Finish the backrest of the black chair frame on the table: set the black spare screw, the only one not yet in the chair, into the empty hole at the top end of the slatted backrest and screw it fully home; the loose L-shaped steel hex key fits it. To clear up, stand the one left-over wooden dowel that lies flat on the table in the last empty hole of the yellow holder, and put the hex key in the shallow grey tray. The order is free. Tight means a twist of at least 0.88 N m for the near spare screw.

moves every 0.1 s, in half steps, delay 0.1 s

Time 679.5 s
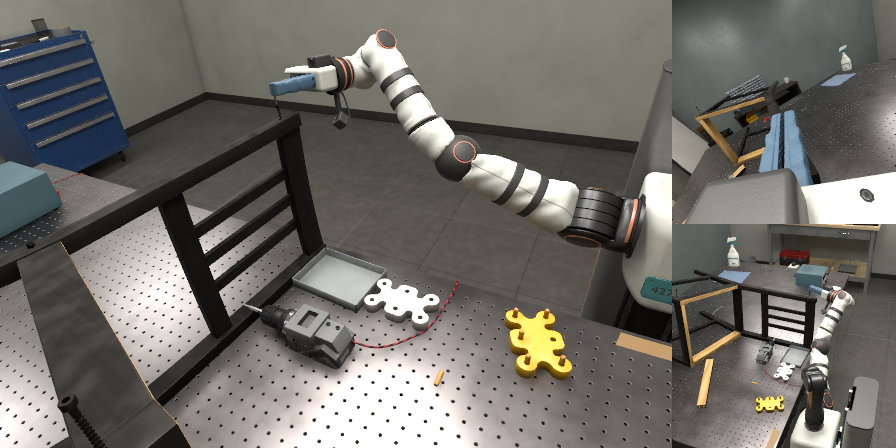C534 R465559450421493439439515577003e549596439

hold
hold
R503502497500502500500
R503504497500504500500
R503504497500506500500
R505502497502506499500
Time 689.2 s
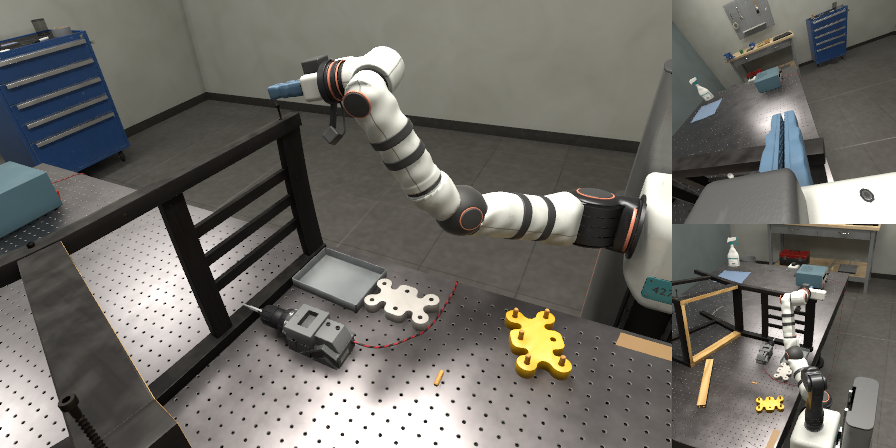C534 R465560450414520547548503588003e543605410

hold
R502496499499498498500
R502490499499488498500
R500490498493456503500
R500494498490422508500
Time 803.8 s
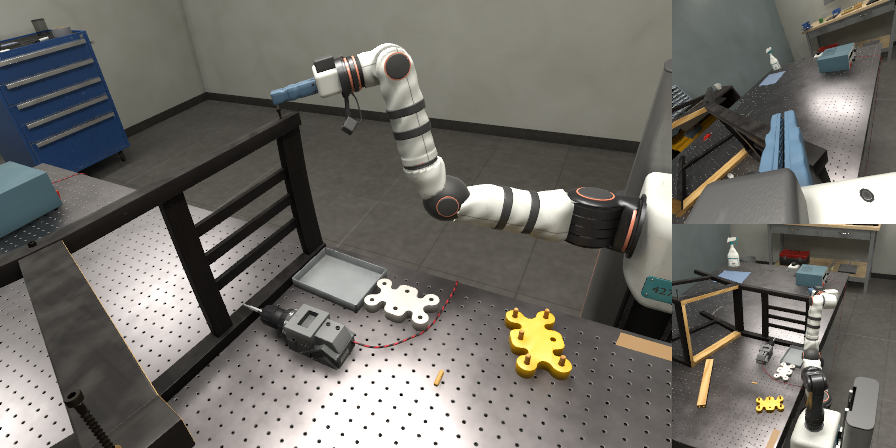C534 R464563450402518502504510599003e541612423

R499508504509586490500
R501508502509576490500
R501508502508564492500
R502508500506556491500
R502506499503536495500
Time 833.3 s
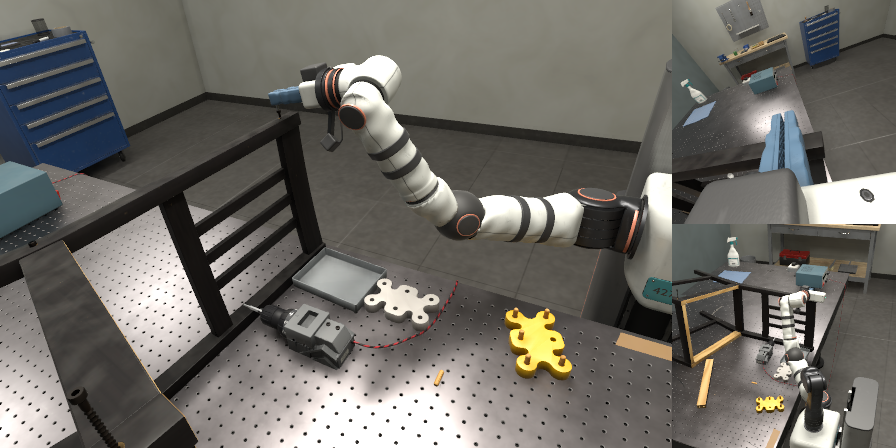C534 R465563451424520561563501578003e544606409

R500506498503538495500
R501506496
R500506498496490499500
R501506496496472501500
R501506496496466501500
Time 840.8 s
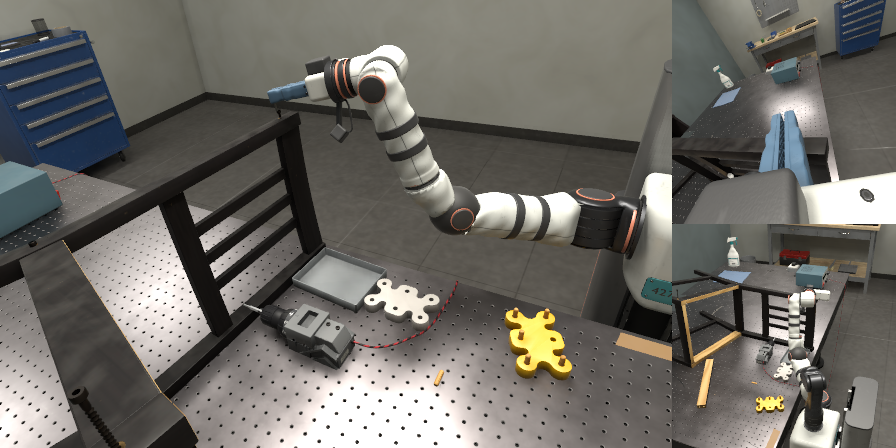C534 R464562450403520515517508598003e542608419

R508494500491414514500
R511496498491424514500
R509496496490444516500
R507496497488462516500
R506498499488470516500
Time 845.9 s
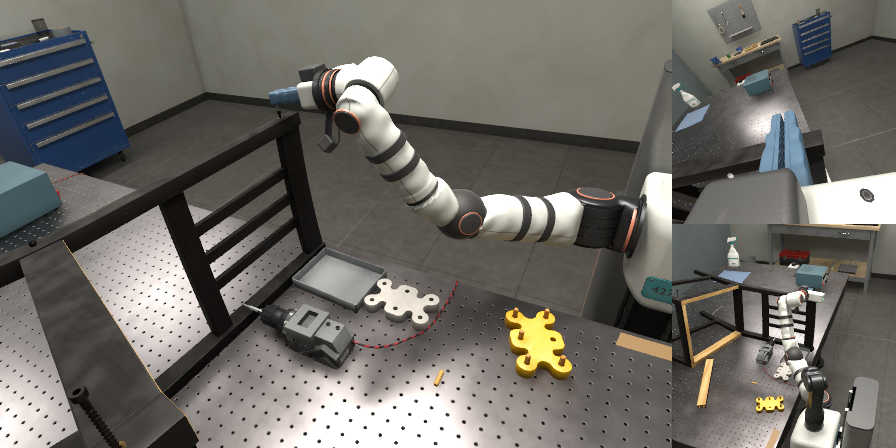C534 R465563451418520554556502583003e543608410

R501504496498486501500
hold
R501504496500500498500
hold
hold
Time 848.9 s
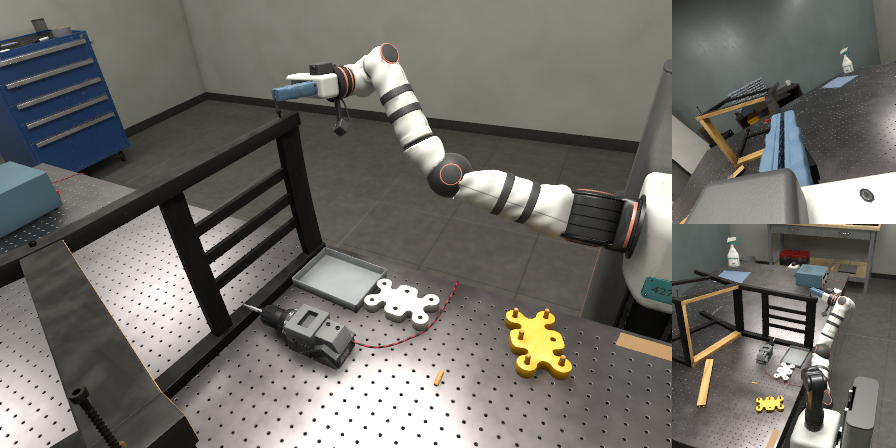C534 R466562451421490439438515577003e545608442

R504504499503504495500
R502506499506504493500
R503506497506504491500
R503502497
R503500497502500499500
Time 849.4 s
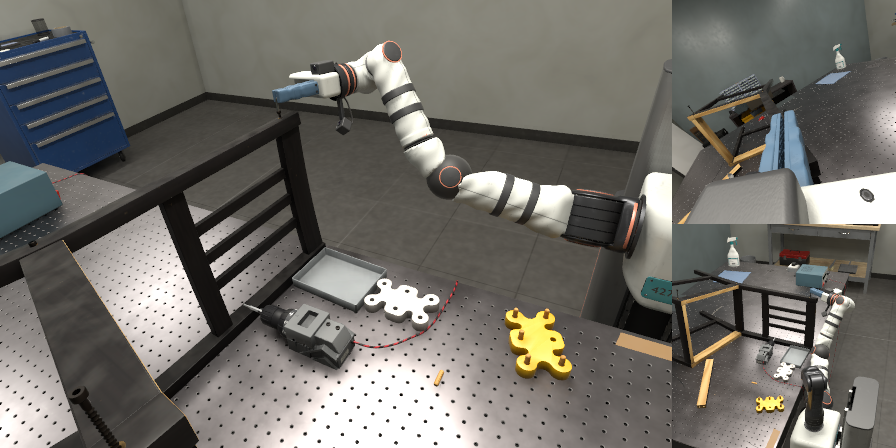C534 R466563451419496442442515580003e545605440

hold
hold
R501502496504504493500
R499504494509506488500
R499506494509506488500
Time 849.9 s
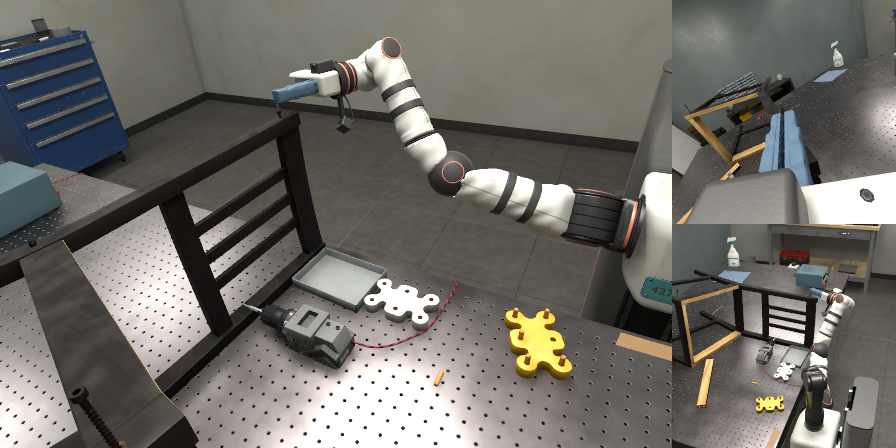C534 R466563451418500443444515581003e546600437

R499506494509506488500
R499506496507516487500
R499506496507528487500
R499508498507540489500
R499506496508548492500
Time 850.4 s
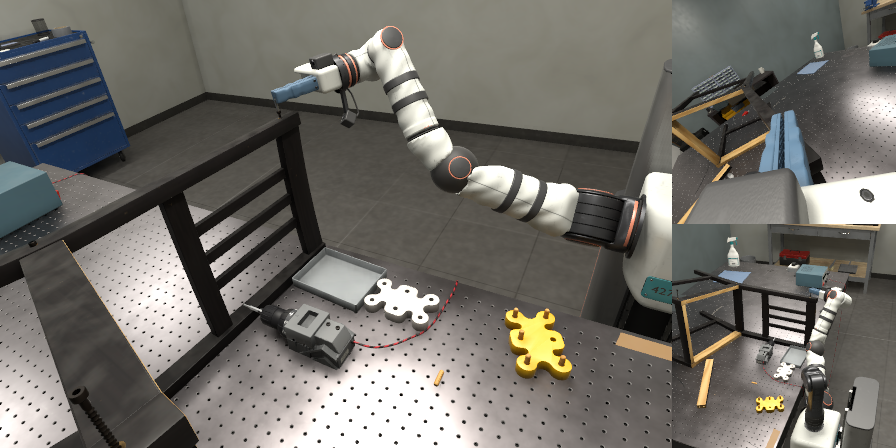C534 R465563451411511455457515589003e545600433

R501506496508552492500
R499506496508560492500
R499508498509576490500
R498508500509586490500
R498510500509586488500
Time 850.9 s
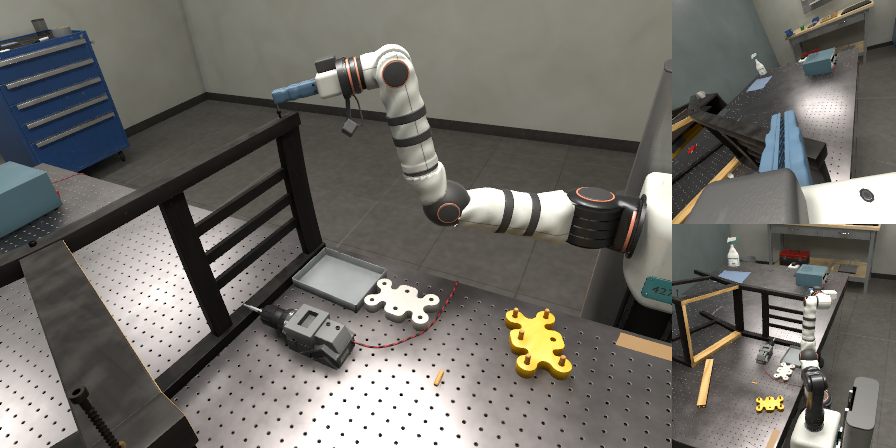C534 R465563451403518517519509598003e541612419

R500508500509576488500
R500508500507566489500
R500508500504558491500
R500506498503536495500
hold
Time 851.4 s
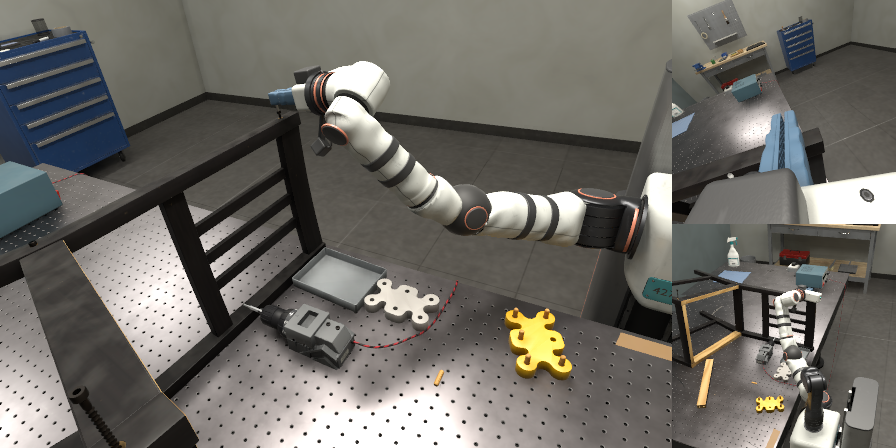C534 R465563451431520569571499571003e545602408

R500506498496490499500
R500506498496472501500
R500506498496466501500
R501506496496470501500
R501506496498474501500
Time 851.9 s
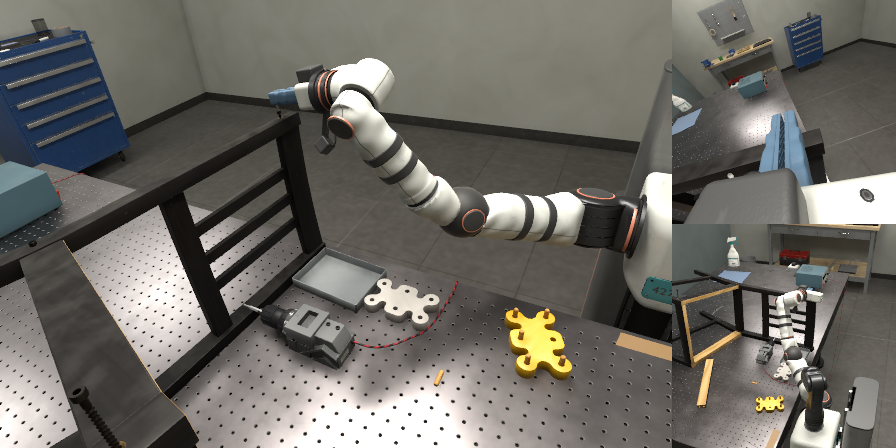C534 R465563451420521556558502581003e543608410

R501504496498478500500
R501504496498486500500
hold
hold
hold
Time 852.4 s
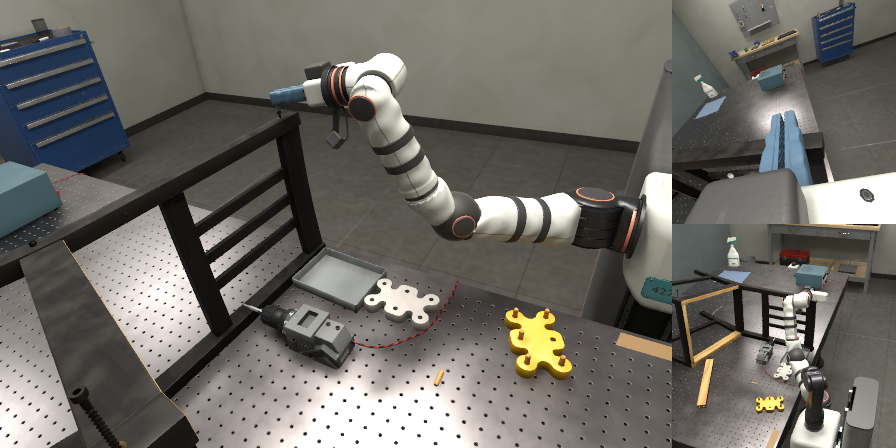C534 R465563451413519545546504589003e542610412

R501504496499500498519
hold
hold
hold
R502498499
hold
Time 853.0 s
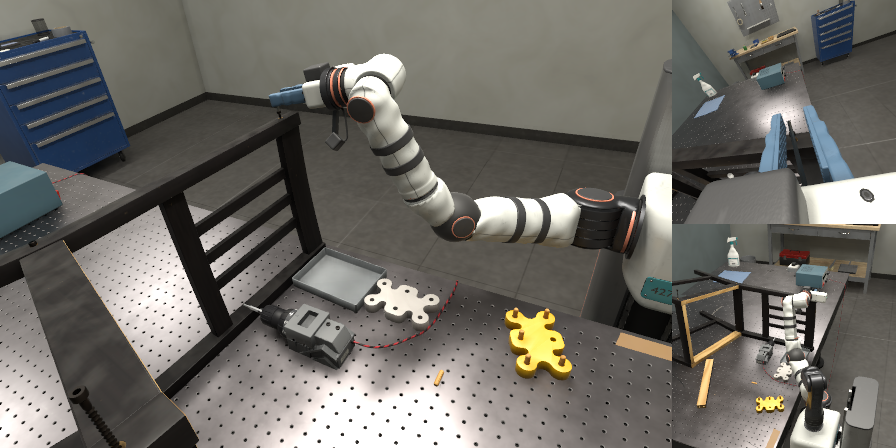C534 R465563450413521545546504589025e542610412

hold
R500498498
R501498496
R501498496
hold
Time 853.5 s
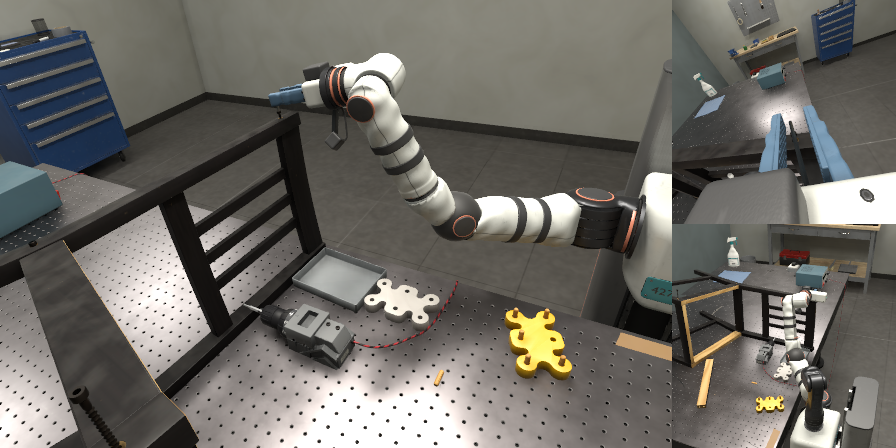C534 R465563450413521545546504589025e542609412

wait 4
R504498501
hold
hold
R502500500
hold
hold
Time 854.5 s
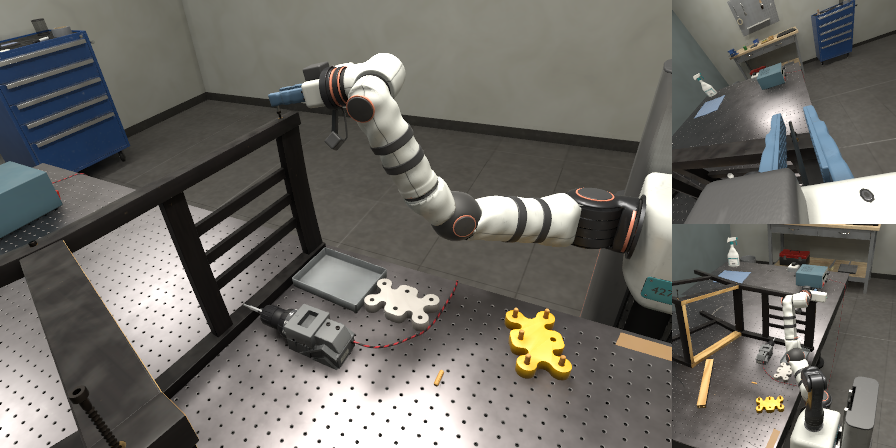C534 R464563450413521545546504589025e542609412

R500500500503500505500
R500502500506500512500
R500504502505500513500
R500504502506500512488
R503502503
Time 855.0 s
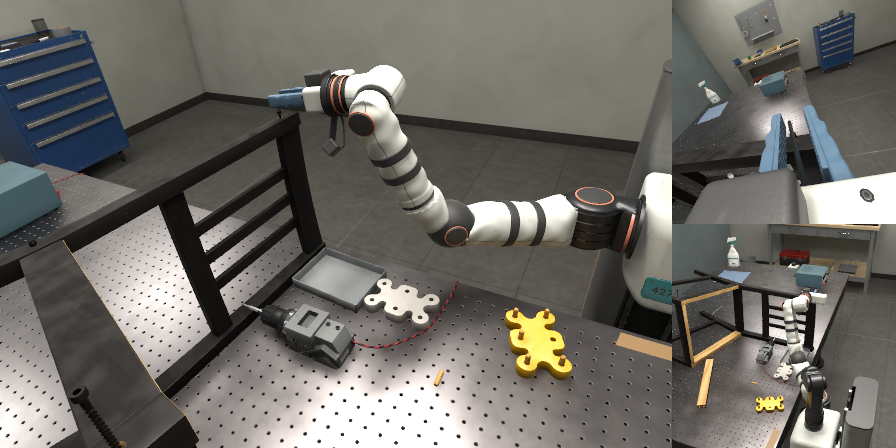C534 R464564451412511546546504589025e540618417

hold
R504498501
hold
hold
R502500499500500500487
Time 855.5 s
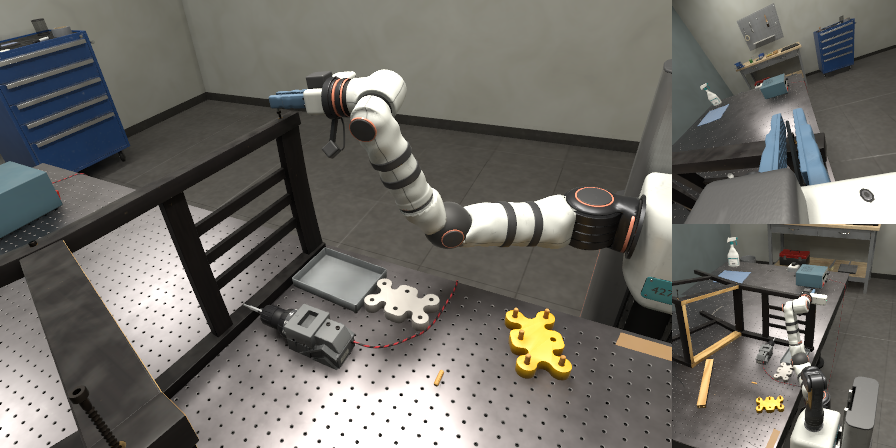C534 R464564451412511546546504589013e540618418

hold
hold
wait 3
R502498499
hold
R502500499499500498500
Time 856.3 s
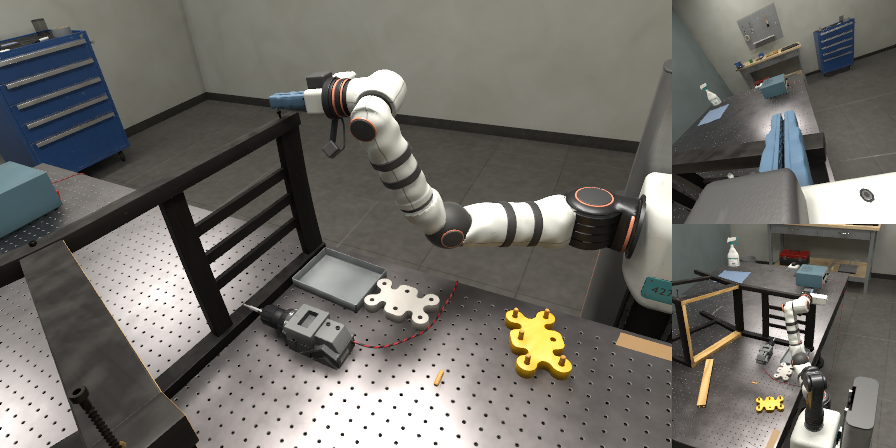C534 R464564451412511546546504589003e540618418

R500500500497500493500
R500502500494500488500
R500502500493500486500
hold
R500500498499500498500
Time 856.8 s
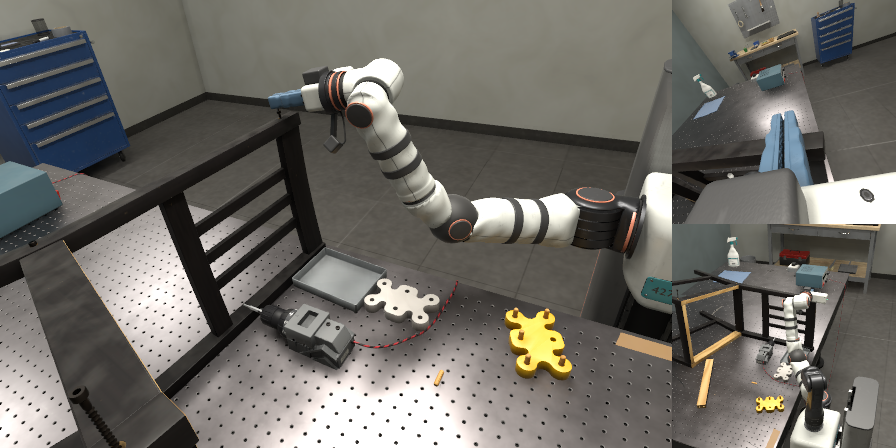C534 R464565451413520545546503588003e541611413

hold
hold
R502494499500498500500
R500490500498490501500
R498492500493456504500
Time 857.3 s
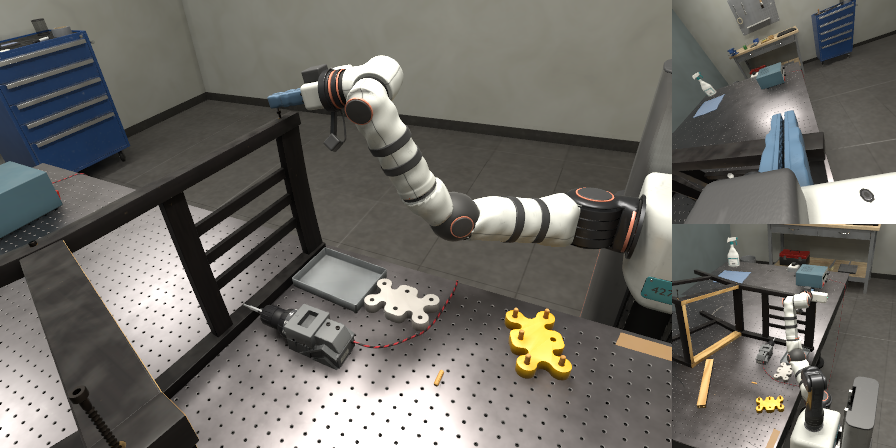C534 R464564451412521544545503589003e542611413

R497494495490422508500
R503494497491412510500
R510492494491416512500
R512494493491424514500
R510496494491446514500
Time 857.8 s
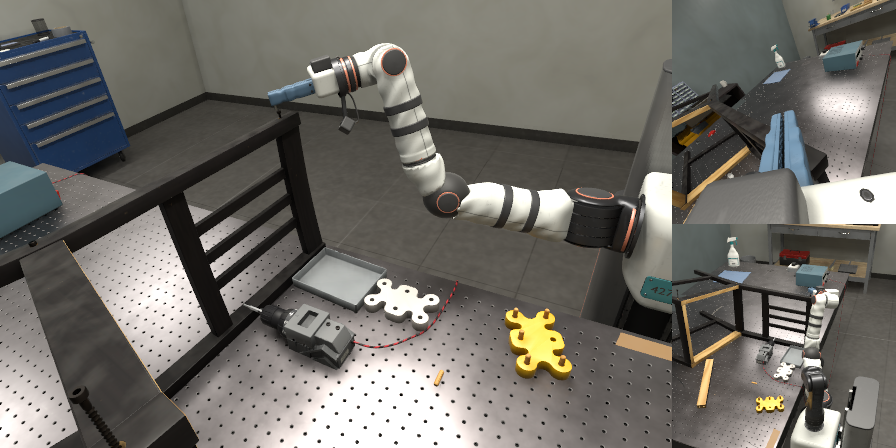C534 R463563450404514476478513597003e542610430

R507496497491468512500
R504496499491476510500
R504498499491476510500
R504498499491476510500
R504500499493478511500
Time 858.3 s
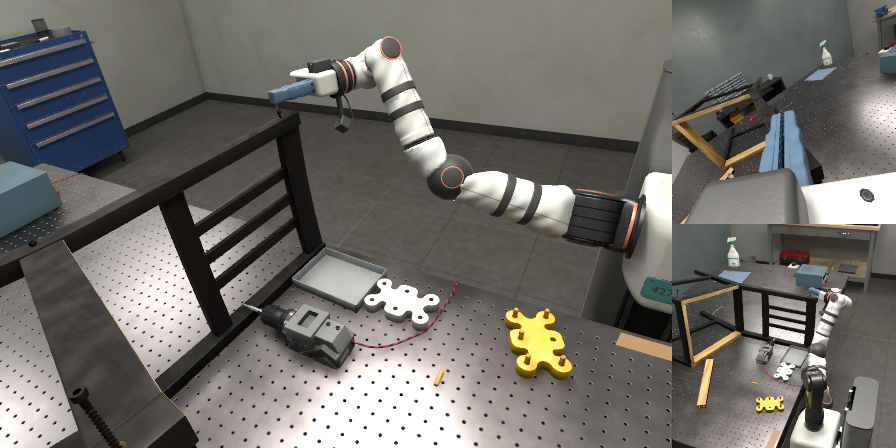C534 R464563450416500446447516583003e545604437

R504500501492478508500
R502502499492484506500
R507502496499496504500
R505506495
R506502493
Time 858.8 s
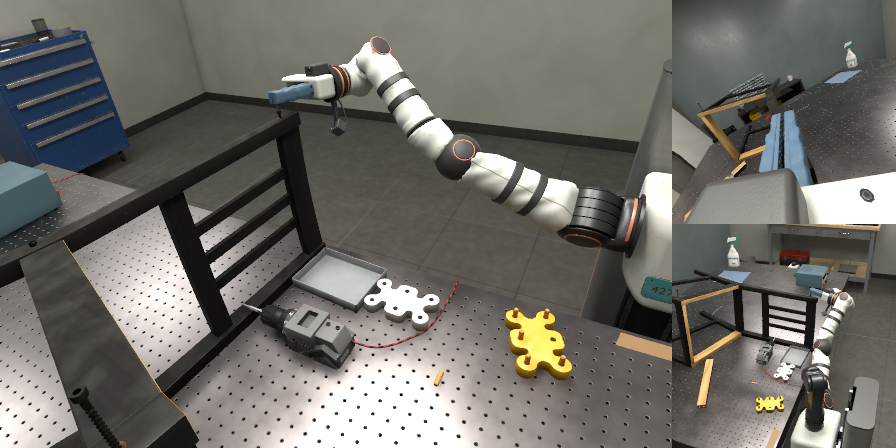C534 R464563450423493436436516575003e548598441

R505500495500500502500
hold
hold
hold
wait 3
R503500495
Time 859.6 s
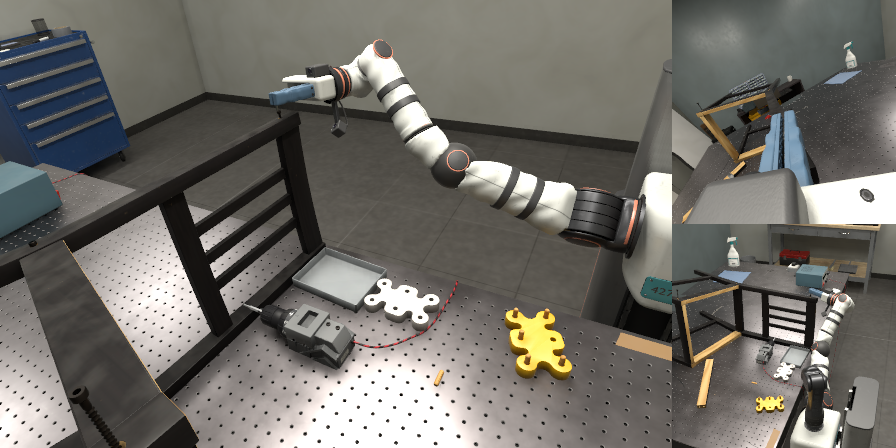C534 R464563450423492436436515575003e547600441

hold
hold
R502504499500502500500
R504504499500504498500
R504502499502506499500
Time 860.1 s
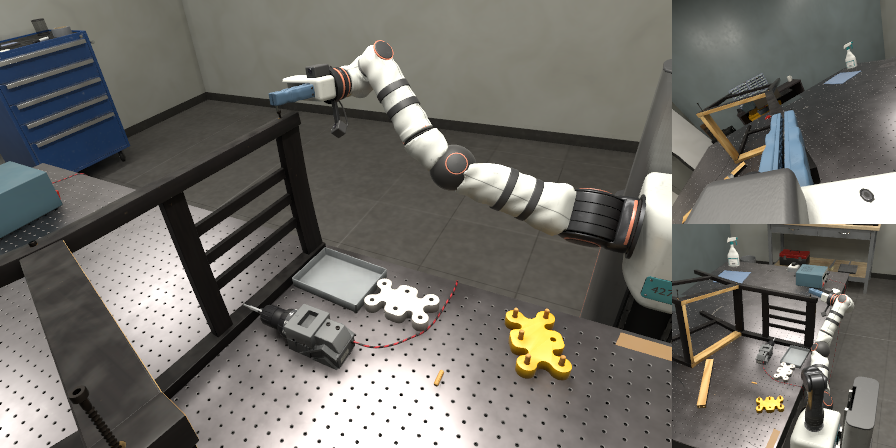C534 R465563450423492437437516576003e546603441

R505502497502506499500
R505502497502504499500
R505502497503504497500
R502504499505504495500
R503504497506502493500
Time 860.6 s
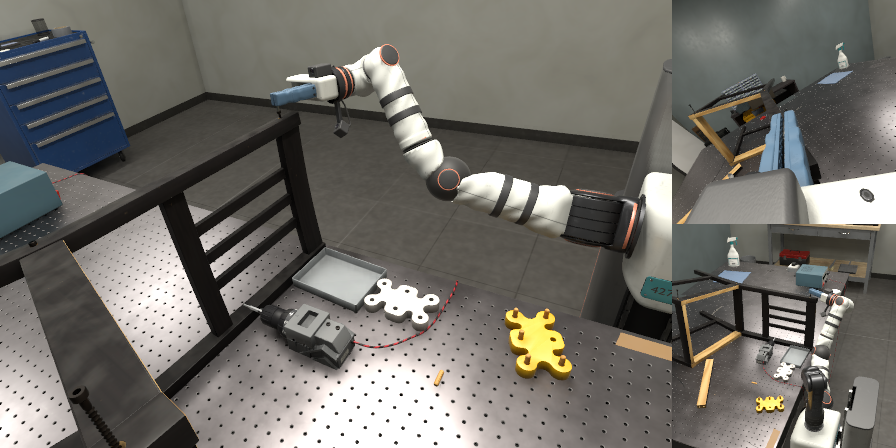C534 R465564450420495441441515579003e545608441

R503502497503502495500
hold
hold
R503502497503502497500
R501504496506506493500
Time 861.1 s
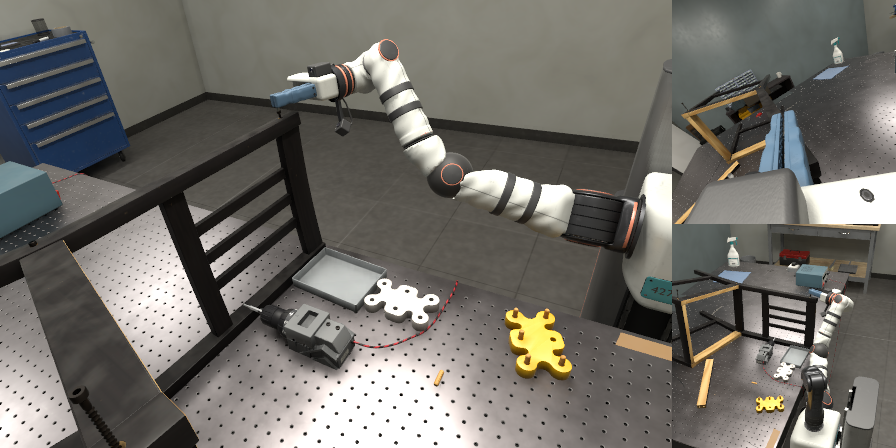C534 R465564450419499442443515580003e545604439

R501506496509506490500
R501506496509508490500
R499506496507516487500
R499508498507528487500
R498508500506538491500
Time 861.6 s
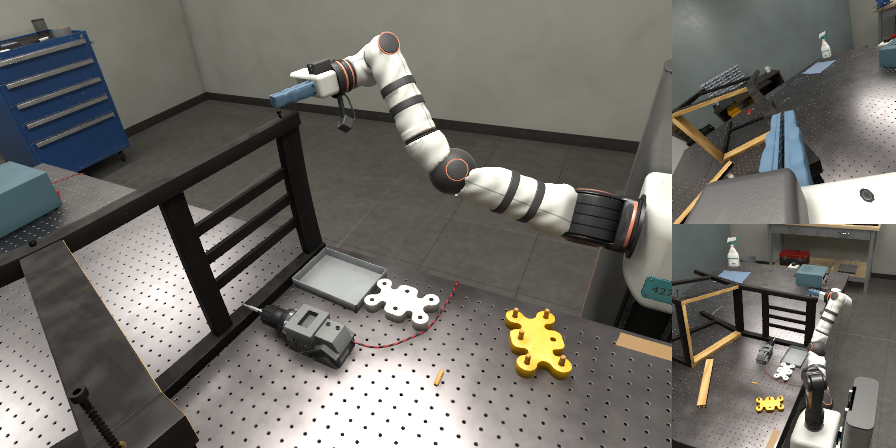C534 R464564450413510452454515587003e544604435

R498508500506544491500
R500506498508546492500
R498506500510556492500
R496506501508572492500
R497508503508582492500
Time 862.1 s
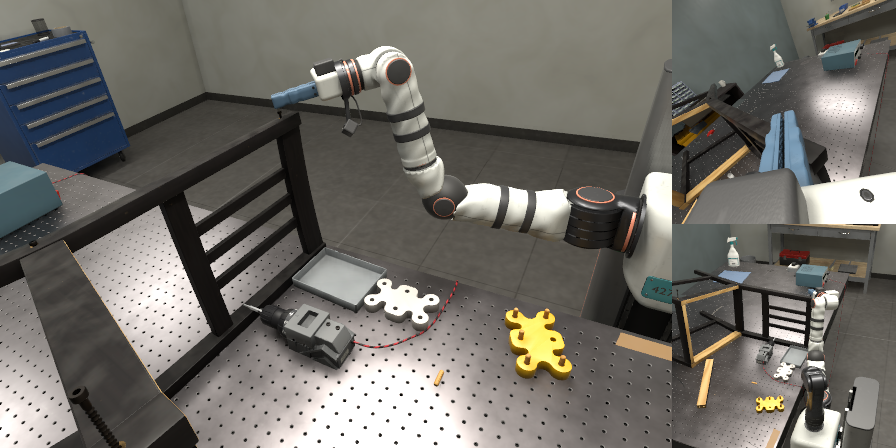C534 R464565451402517497499510599003e541615429

R497508503509586490500
R499508504509580490500
R501508502508572492500
R501508502508564494500
R500506498507542496500
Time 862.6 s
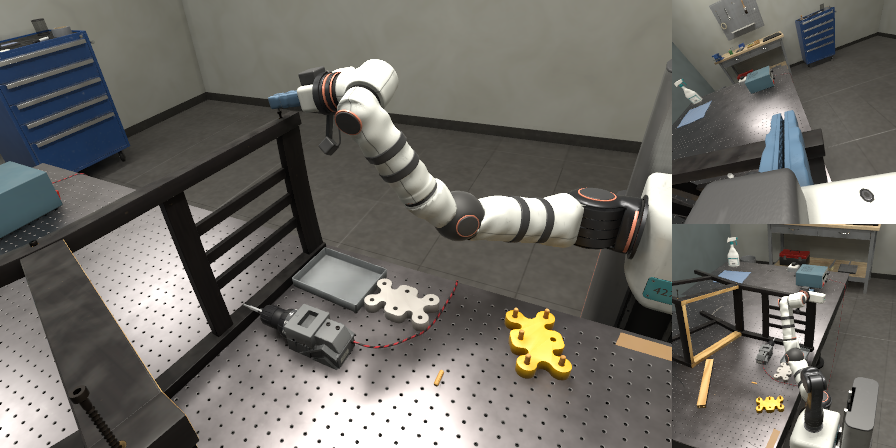C534 R464565452422522559561501579003e543608410

hold
R500506498498494500500
R499506496497476503500
R499504496497468503500
R499504496497468503500
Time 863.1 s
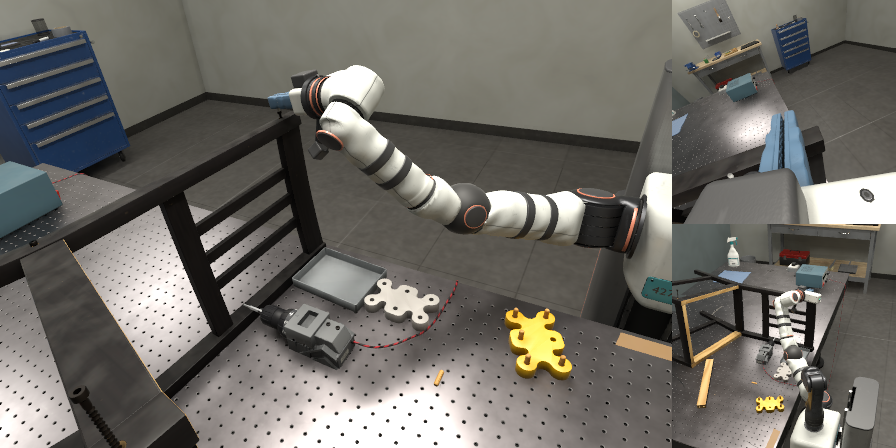C534 R464565452425521563564501577003e543608409

R499504496498472501500
R499504496498476501500
R499504496498484500500
hold
R501504496
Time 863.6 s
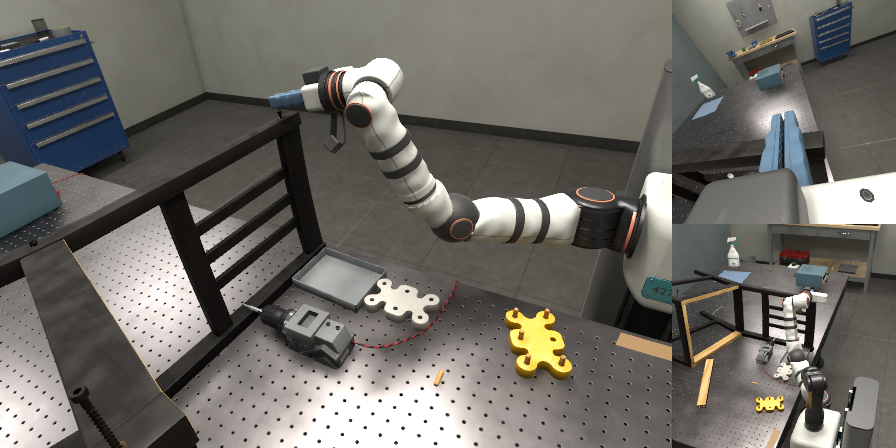C534 R464565451413520545547504588003e541612413

hold
hold
R501498496498498500500
R501492496498494500500
R499490498495466503500
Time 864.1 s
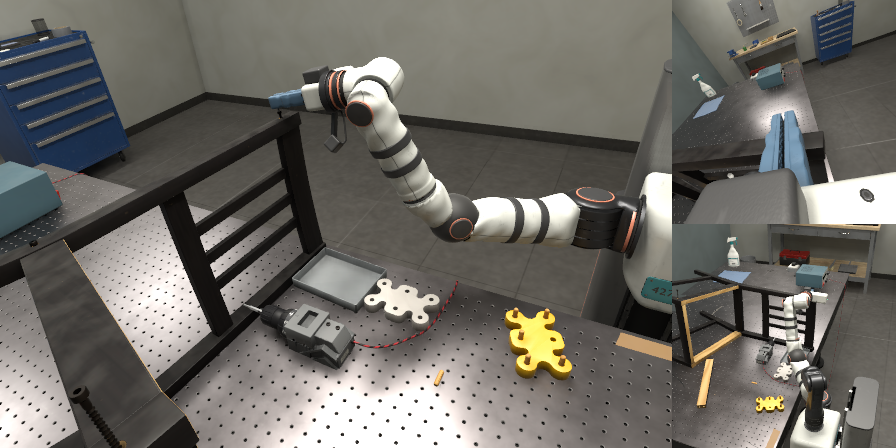C534 R464565451413521545546504588003e541611413

R497494495490430506500
R500496492490412510500
R506494493491414512500
R512494494491422514500
R512494494491440514500
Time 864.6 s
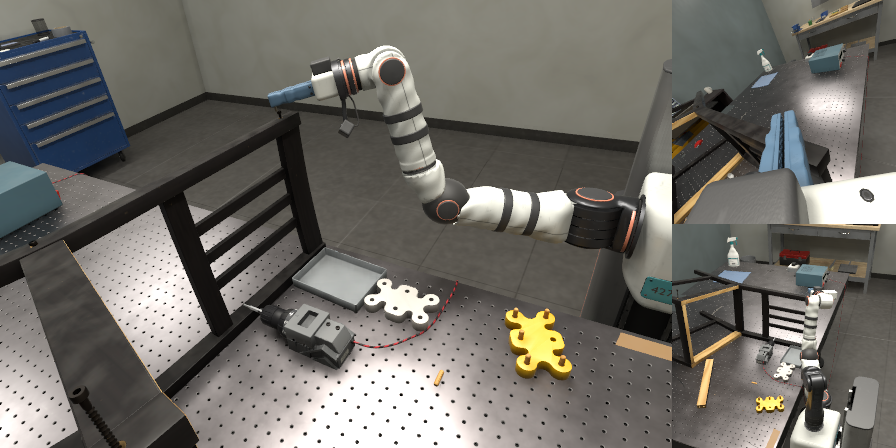C534 R463564450402516487489512599003e542611430

R507494497491458514500
R505496497491470514500
R504498499491474512500
R504500501491474510500
R504500499491474512500
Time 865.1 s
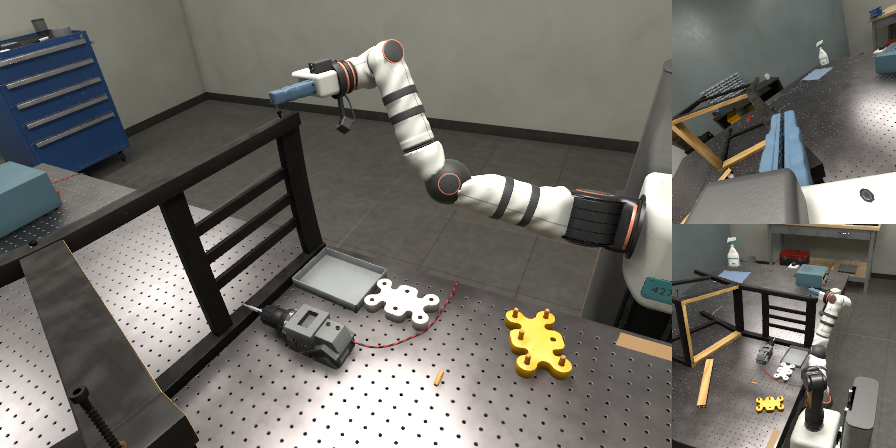C534 R464563450416500445446516583003e545603438

R505498497491478510500
R504502499495490505500
R507504497500500502500
R503504495502502500500
hold
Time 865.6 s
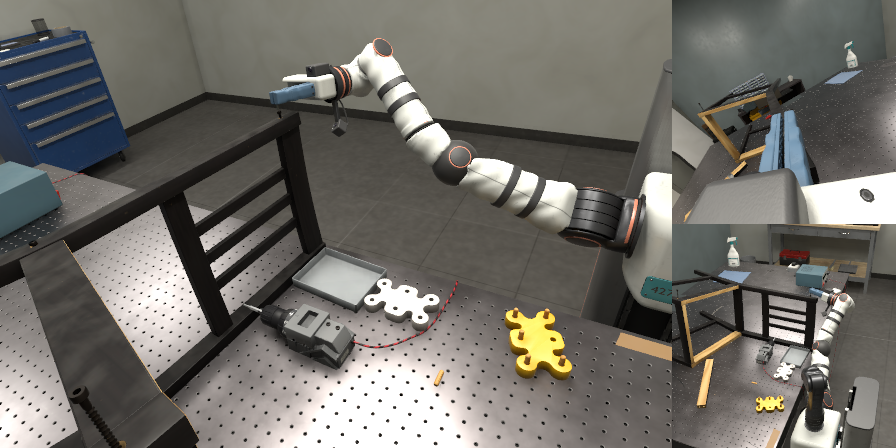C534 R465563450423492436436516575003e547600441

R505500497
hold
hold
R501504496500504500500
R503506497500506500500
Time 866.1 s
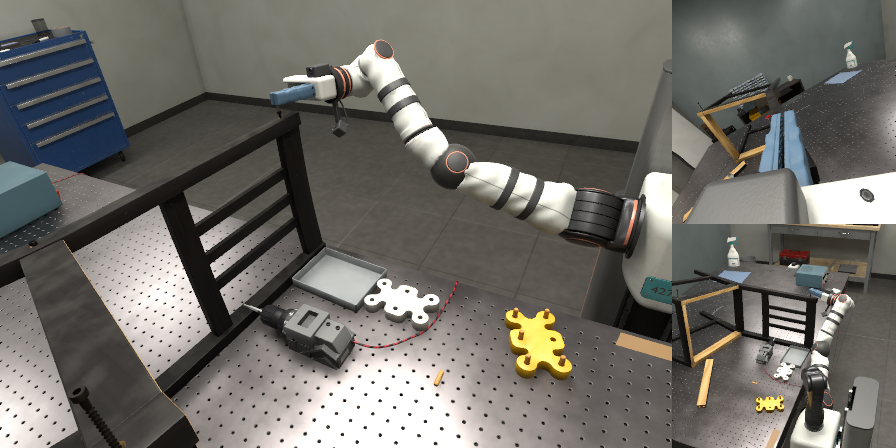C534 R465563450423492436436515575003e547601441

R505504497502504499500
R505504497503504497500
R507504497503504497500
R505504497503504497500
R503506497506504493500
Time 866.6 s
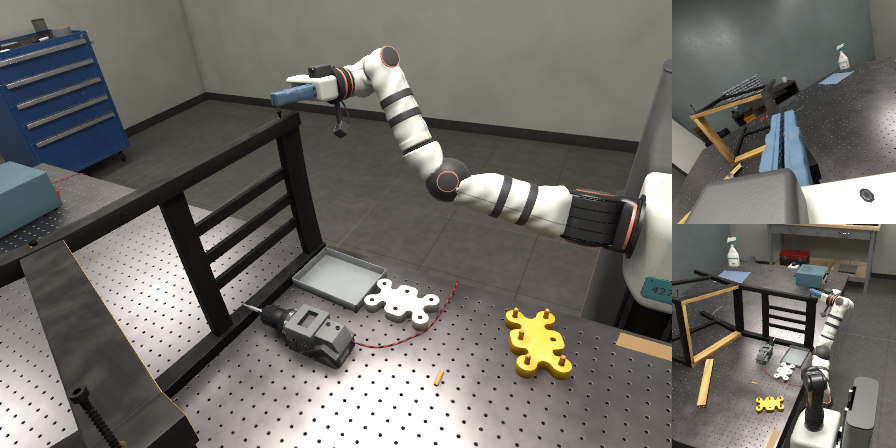C534 R465564450420493440440515579003e545609442

R503506497506502491500
hold
R505500497502500499500
hold
hold
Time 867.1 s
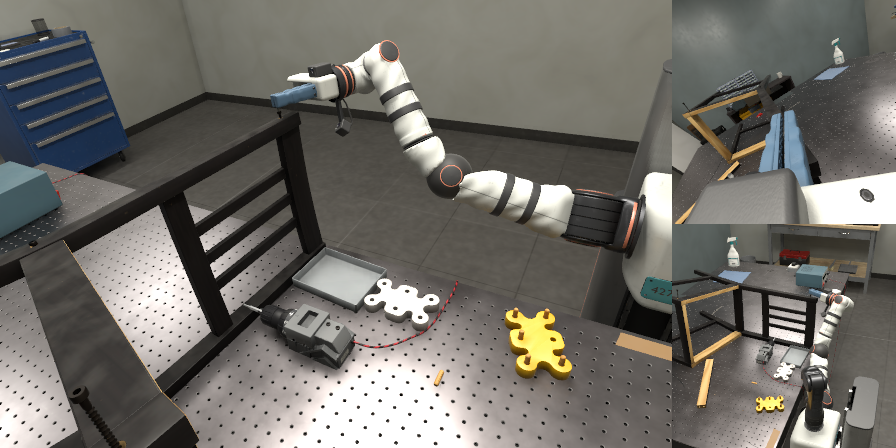C534 R465564450419499442442515580003e545605439

R503502497503504497500
R501504494506506491500
R501506494507506489500
R501508496507508489500
R499508496507516487500
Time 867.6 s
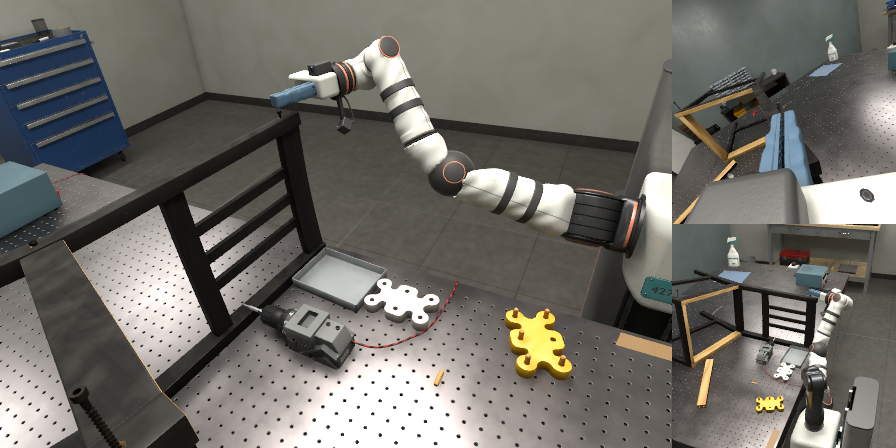C534 R465564450416505446447515583003e545602437

R499508498507526487500
R498508500507538489500
R500508500508544492500
R500506498508544492500e500556535
R499506498508550492500e494528490
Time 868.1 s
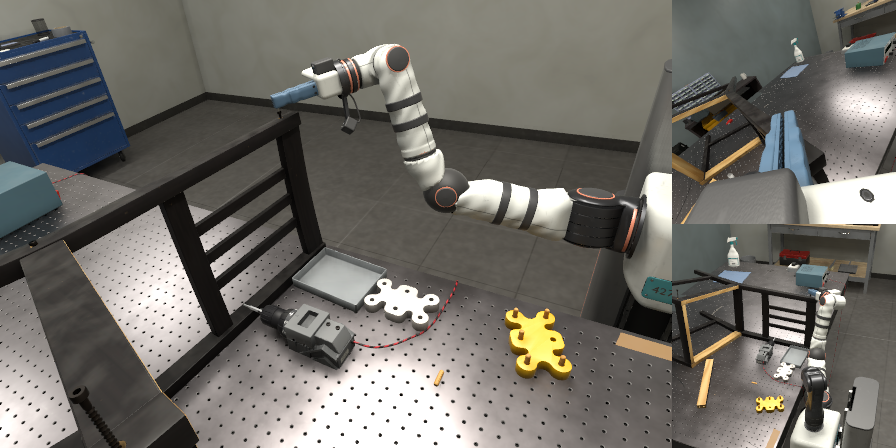C534 R464565450404514475476513596003e543615440

R498508501508566492500
R498508501508580492500
R499508504507586489500
R499508504509582490500
R501508502509574490500
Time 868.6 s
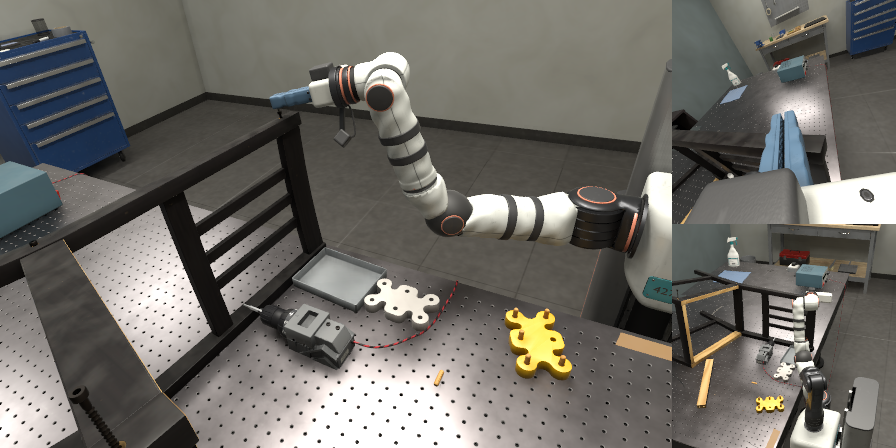C534 R464565451411520540542505591003e541612414

R501508502506568491500
R502506499505548495500
hold
R500506498498496500500
R501506496498476501500
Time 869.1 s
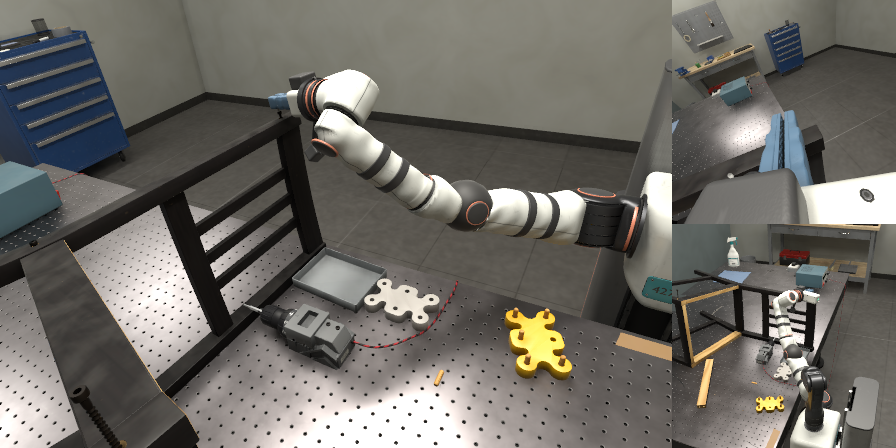C534 R464565452434521572574499568003e545602408

R501506496497468503500
R501506496498468501500
R501504496496472499500
R501504496496476499500
R501504496498484500500
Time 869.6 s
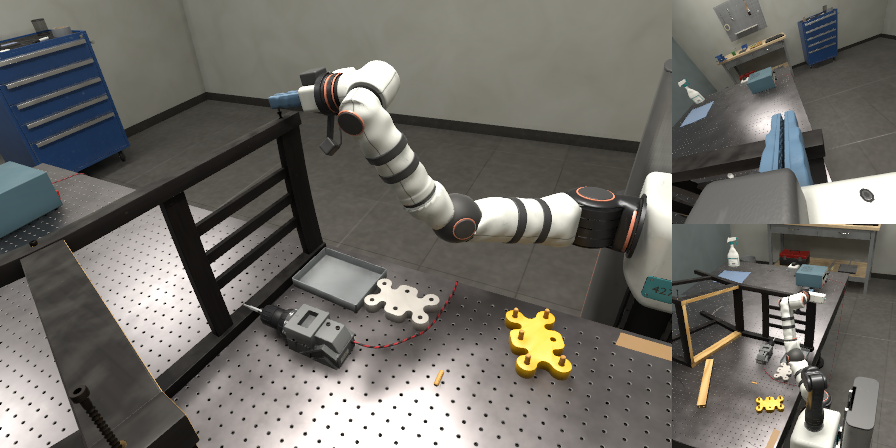C534 R464565452415521549550503586003e541611413

hold
R501504496
hold
hold
R501494496498498500500
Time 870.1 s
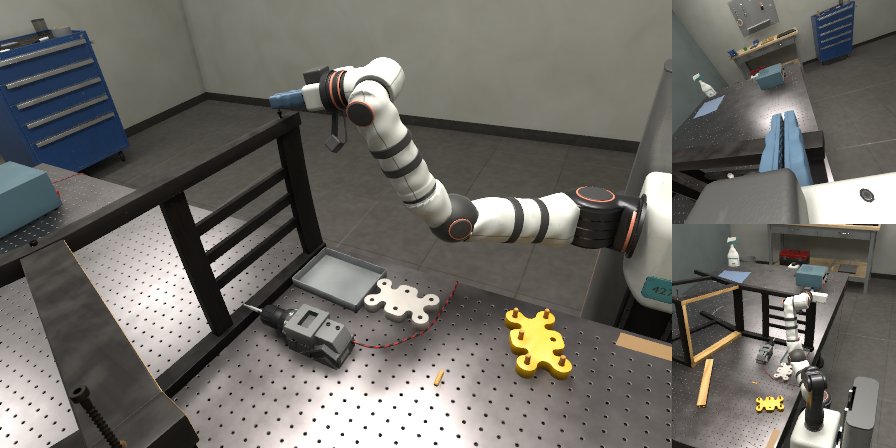C534 R464565451413520545546504589003e541612414

R500480498498494500500
R499468498498478501500
R499464498495458505500
R500474500496460507500
R504486501499480504500
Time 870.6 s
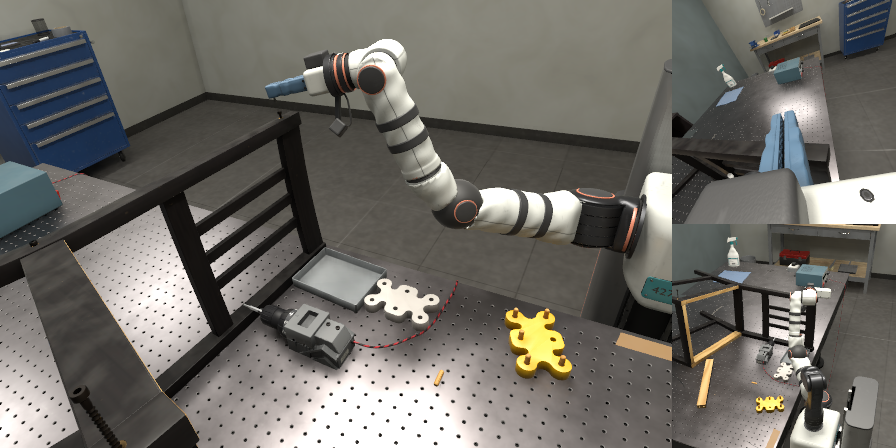C534 R463559451405520525527507596003e543605414

R502496499500494502500
hold
hold
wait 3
R501500502
hold
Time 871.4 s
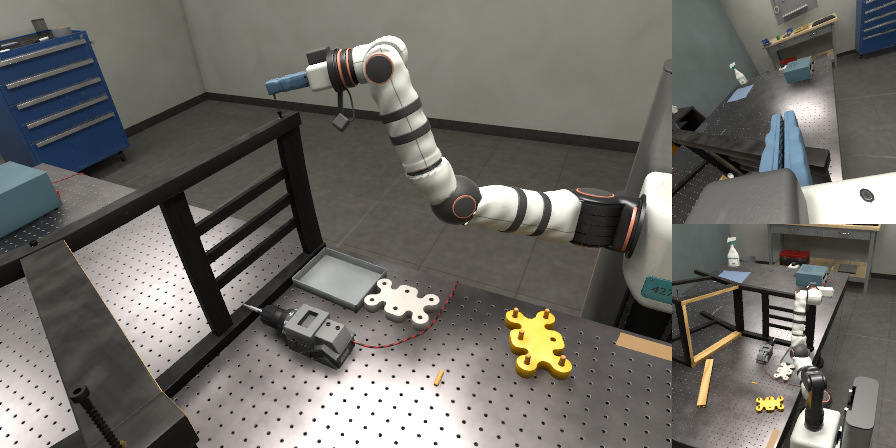C534 R463558451404519520521507597003e543604416

hold
R502498499
hold
R502500499
R502510499e500508500
R502522499e502518499
